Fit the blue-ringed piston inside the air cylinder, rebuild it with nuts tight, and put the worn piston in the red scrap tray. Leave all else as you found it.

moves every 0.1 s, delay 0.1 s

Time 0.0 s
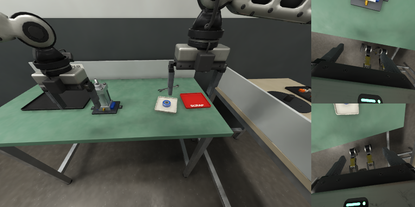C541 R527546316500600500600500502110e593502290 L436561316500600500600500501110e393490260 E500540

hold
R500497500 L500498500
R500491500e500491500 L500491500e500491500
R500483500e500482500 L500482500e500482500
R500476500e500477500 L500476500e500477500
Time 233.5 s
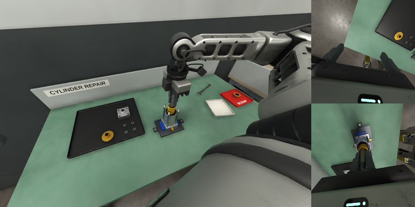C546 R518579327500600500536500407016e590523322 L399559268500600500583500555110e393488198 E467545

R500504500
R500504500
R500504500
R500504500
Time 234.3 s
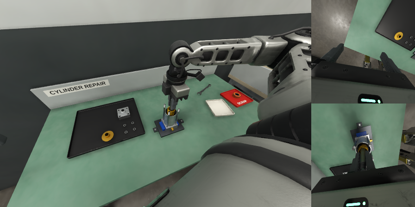C546 R518583328500600500536500407016e590524322 L399559268500600500583500555110e393488198 E467545

R500504499
R500505500
R500505500
R500504500
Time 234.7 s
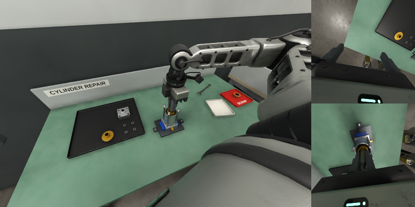C546 R518586327500600500536500407016e590525322 L399559268500600500583500555110e393488198 E467545

R500503500
R500504500
R500504500
R500504500
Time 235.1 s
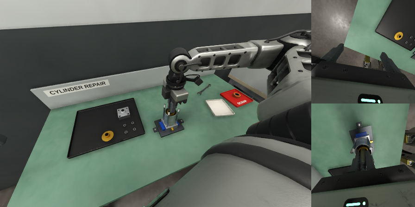C546 R518588327500600500536500407016e590526323 L399559268500600500583500555110e393488198 E467545

R500503500
hold
hold
R500500500500500500517
hold
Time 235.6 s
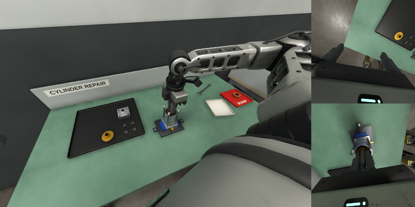C546 R518590328500600500536500407016e590526323 L399559268500600500583500555110e393488198 E467545

hold
hold
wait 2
R500487499
R500474499
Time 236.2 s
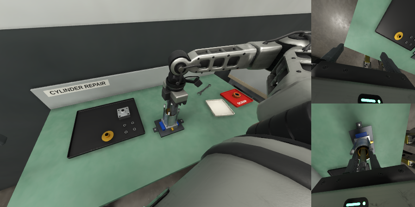C546 R518590328500600500536500407033e590526323 L399559268500600500583500555110e393488198 E467545

R500467500
R500467500
R499467500
R497470499500500500504e496488501
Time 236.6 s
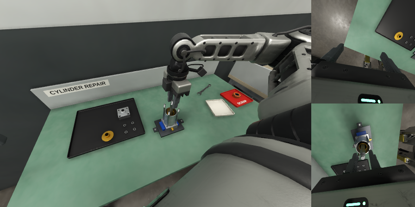C546 R518579327500600500536500407033e590523322 L399559268500600500583500555110e393488198 E467545

R489481498e488488506
R480495496e480489511
R469510493
R460519492
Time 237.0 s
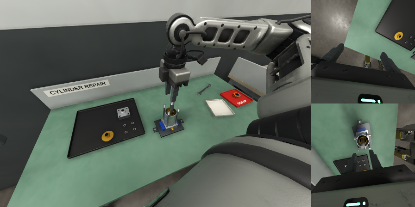C546 R513569326500600500536500407037e585519325 L399559268500600500583500555110e393488198 E467545

R452525490
R448528489
R446529488e440500515
R446529488e439504510
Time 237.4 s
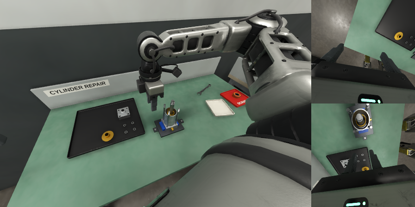C546 R494578322500600500536500407037e565518333 L399559268500600500583500555110e393488198 E467545

R446529488
R446529488
R445529489
R446529489
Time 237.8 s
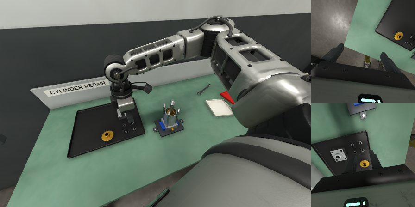C546 R471591316500600500536500407037e539521336 L399559268500600500583500555110e393488198 E467545

R450527489
R457523491
R466518494
R476513496
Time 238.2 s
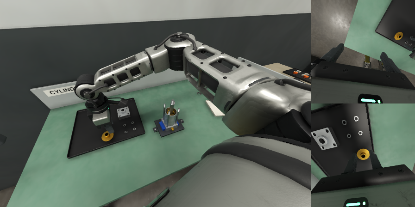C546 R452601312500600500536500407037e517529330 L399559268500600500583500555110e393488198 E467545

R488506498
R496501500
hold
hold
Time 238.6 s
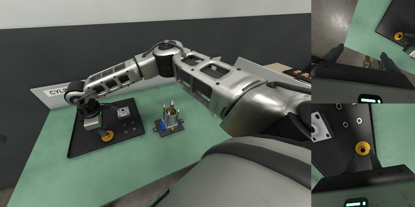C546 R443606310500600500536500407037e511532327 L399559268500600500583500555110e393488198 E467545

hold
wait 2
R500513500
R500525500500501500500
R500525500
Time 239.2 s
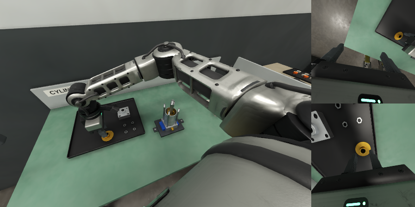C546 R443609310500600500536500407037e510533327 L399559268500600500583500555110e393488198 E467545

R500518501
R500510500
hold
hold
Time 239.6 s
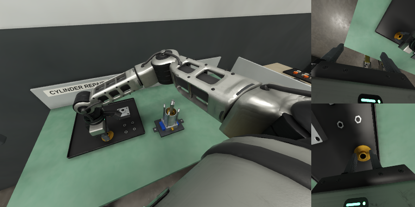C546 R443616310500600500536500407037e510537327 L399559268500600500583500555110e393488198 E467545

R499499500500500500464
hold
R500500500
hold
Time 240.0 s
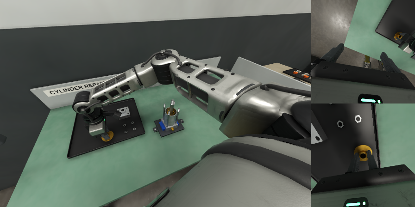C546 R443616310500600500536500407023e509537326 L399559268500600500583500555110e393488198 E467545

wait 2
R502486501
R506473501
R516466504e517476510
R529467506
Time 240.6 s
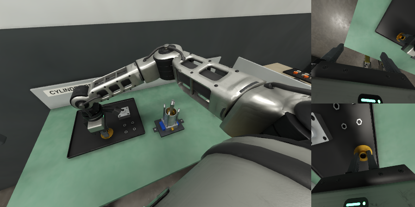C546 R445608310500600500536500407023e511534328 L399559268500600500583500555110e393488198 E467545

R541468509
R548470510
R550469511
R550469511
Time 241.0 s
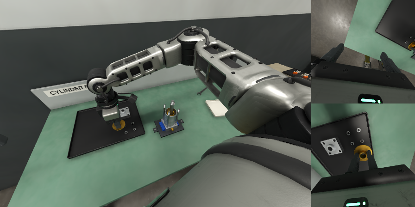C546 R463596315499600500536500407023e528525334 L399560268500600500583500555110e393488198 E467545

R550469511
R550469511
R551468511e555487492
R551469511e556490488
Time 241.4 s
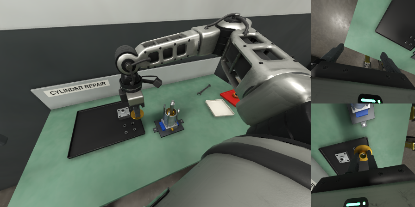C546 R484582319499600500536500407023e551519336 L399560268500600500583500555110e393488198 E467545

R551469511e555495484
R550469512500499499500e552498481
R545472510
R539477509
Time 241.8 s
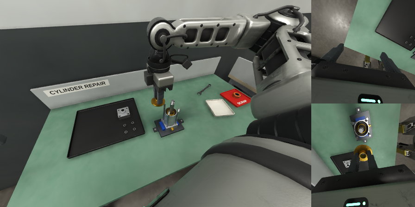C546 R505569324500600500536500407023e575516329 L399559268500600500583500555110e393488198 E467545

R531488507
R523499505
R513508503
R505513502
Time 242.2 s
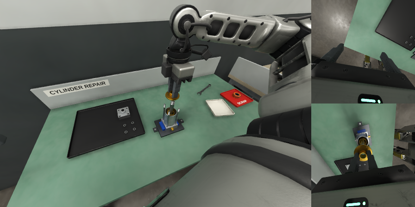C546 R518565327500600500536500407023e588519323 L399559268500600500583500555110e393488198 E467545

R501510501
hold
hold
hold
hold
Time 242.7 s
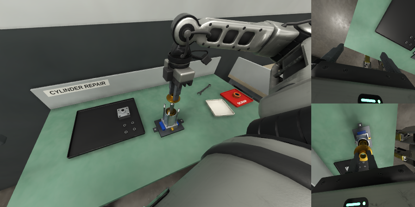C546 R518569327500600500536500407023e590521322 L399559268500600500583500555110e393488198 E467545

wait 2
R500501500
R500503500
R500505500
R500505500
R500505500
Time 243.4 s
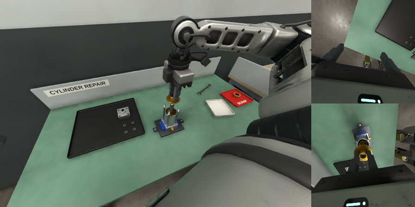C546 R518570327500600500536500407023e590521322 L399559268500600500583500555110e393488198 E467545

R500505500
R500505500
R500505500
R500505500
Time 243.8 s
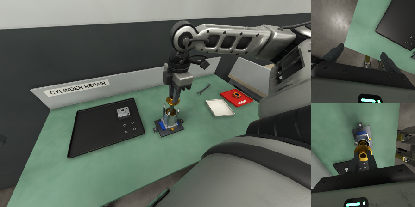C546 R518573327500600500536500407023e590522322 L399559268500600500583500555110e393488198 E467545

R500505500
R499505500
R500505500
R500505500
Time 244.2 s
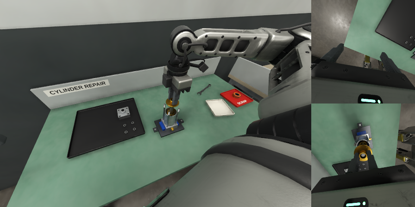C546 R518575327500600500536500407023e590522322 L399559268500600500583500555110e393488198 E467545

R500506500
R500506500
R500505500
R500504500
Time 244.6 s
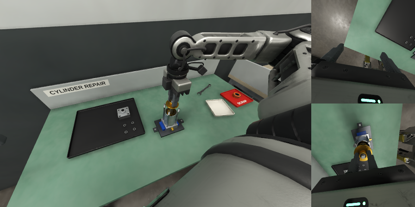C546 R518577327500600500536500407023e590523322 L399559268500600500583500555110e393488198 E467545

R500505499
R500505499
R500505500
R500505500
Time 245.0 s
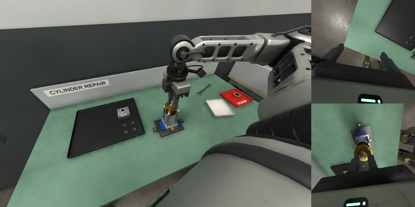C546 R518580327500600500536500407023e590524322 L399559268500600500583500555110e393488198 E467545

R500505500
R500505500
R500505500
R500505500
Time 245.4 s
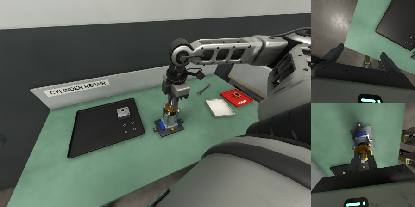C546 R518582327500600500536500407023e590525322 L399559268500600500583500555110e393488198 E467545

R500505500
R500505500
R500505500
R500505500
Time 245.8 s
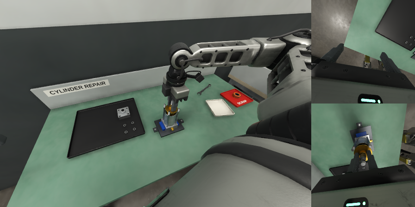C546 R518585327500600500536500407023e590525322 L399559268500600500583500555110e393488198 E467545

R500505500
R500505500
R500505500e500498500
R500505500
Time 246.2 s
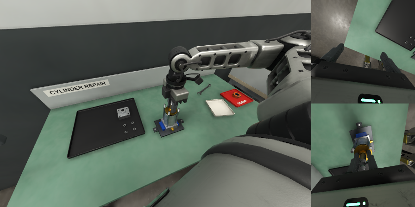C546 R518587327500600500536500407023e590526323 L399559268500600500583500555110e393488198 E467545

R500505500
R500504500
hold
hold
R500500500
